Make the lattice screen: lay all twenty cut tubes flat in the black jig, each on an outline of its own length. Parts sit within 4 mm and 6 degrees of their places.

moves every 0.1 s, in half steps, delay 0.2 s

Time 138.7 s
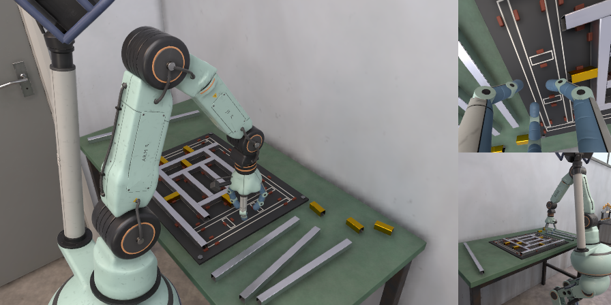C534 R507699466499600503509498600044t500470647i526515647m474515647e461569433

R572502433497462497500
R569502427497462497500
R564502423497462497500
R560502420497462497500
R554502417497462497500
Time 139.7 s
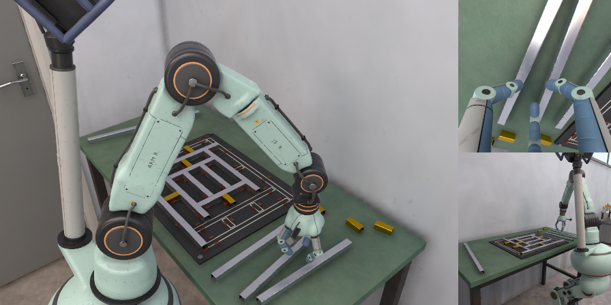C534 R538701427500600501445499584044t500470647i526515647m474515647e478575426

R503508493
hold
hold
hold
hold
R500516500
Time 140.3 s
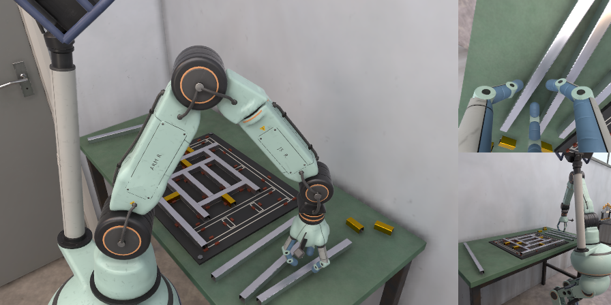C534 R539703424500600500443500582044t500470647i526515647m474515647e480576426

R500530500
R500530500
R500522500
R500512500
R500504500
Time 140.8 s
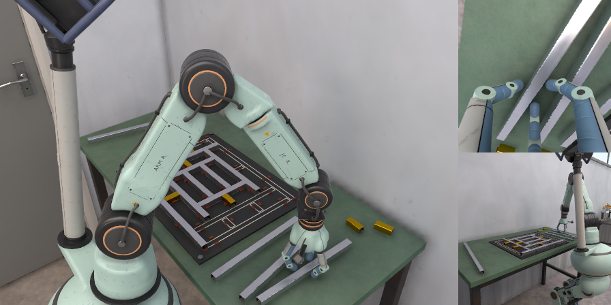C534 R539709424499600500443500582044t500470647i526515647m474515647e484578426

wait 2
Rt500503501i496498500m504498500
hold
Rt500503501i496498500m504498500
Rt500505501i496498500m504498500
Rt500505500
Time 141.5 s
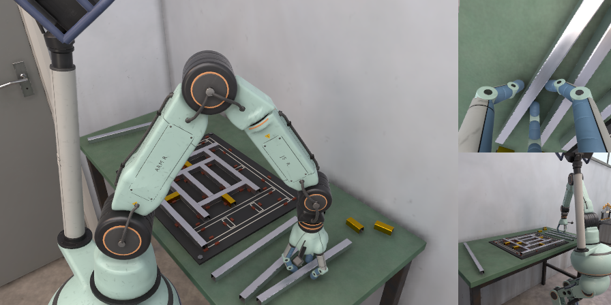C534 R539709424500600500443500582038t500473648i523513647m477513647e484579426

Rt500506500
Rt500507499
Rt500508498
Rt500510496i500499499m501498499
Rt500511495i500497498m501496498
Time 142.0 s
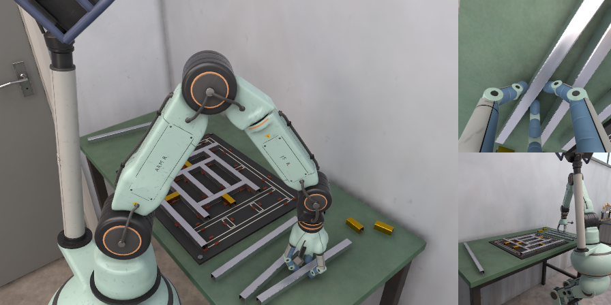C534 R539709424500600500443500582029t500479648i520513647m480513647e484579426

Rt500511495i500495498m501494498
Rt500511495i499493498m502493498
R500498500i498493499
R500488500i499493500
R500474500
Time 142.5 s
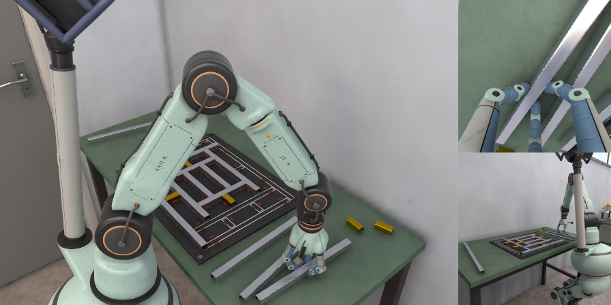C534 R539709424500600500443500582028t500482647i520513646m480513646e484579426

R497456503
R492446509
R475452531500498500500
R458466556
R447482573
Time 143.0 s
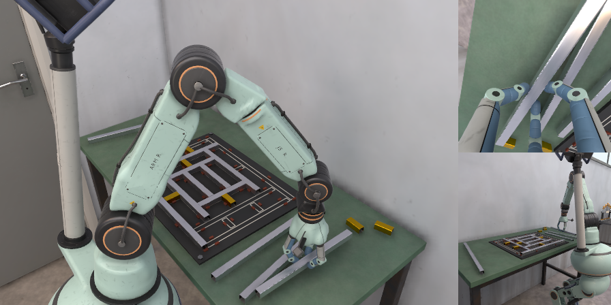C534 R538699426500600500442500582028t500482647i520513647m480513646e475573426

R442494582
R439500585502498501500
R437500585
R437500585
R438500583502498501500
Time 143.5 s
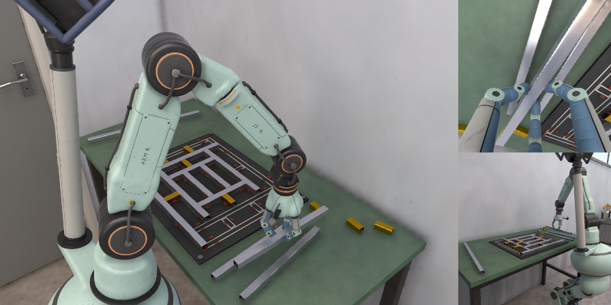C534 R522696447500600500441500581028t500482647i520513647m480513646e464570430

R437500585
R438500586
R441502583502498501500
R442504579
R452510566
